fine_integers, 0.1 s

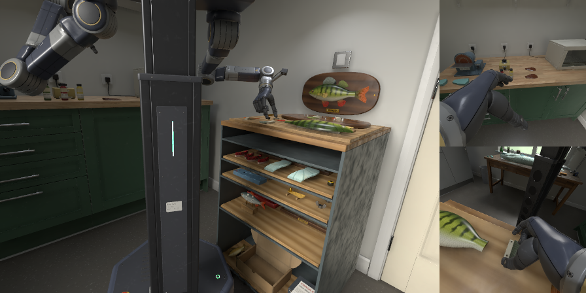R 81 -445 908, -40 -24 -88, -51 86 0, 41, tips 15 8 124, 15 85 126, 7 43 74, -10 40 66, -21 39 60. L 400 319 1160, 51 -39 -76, -77 -61 -21, 96, tips 15 12 123, 21 -106 124, 4 -106 125, -13 -107 122, -28 -104 102. Base. Camera -756 44 1010, 92 -29 -26, -28 -96 4
8057,-44527,90812,7083,-25701,1715,4142,1516,801,12444,1503,8541,12557,656,4345,7430,-998,4035,6576,-2134,3860,5998,39987,31915,116048,25189,-13351,10279,9600,1502,1195,12310,2111,-10563,12424,399,-10617,12530,-1257,-10691,12154,-2815,-10436,10223,0,0,0

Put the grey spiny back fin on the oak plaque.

8207,-44685,89007,6976,-25719,1691,4132,1511,810,12445,1507,8557,12558,658,4349,7362,-1005,4044,6527,-2109,3858,6008,39994,31912,116044,25193,-13355,10295,9600,1501,1195,12310,2111,-10562,12425,399,-10616,12531,-1257,-10691,12154,-2816,-10435,10223,0,4,2
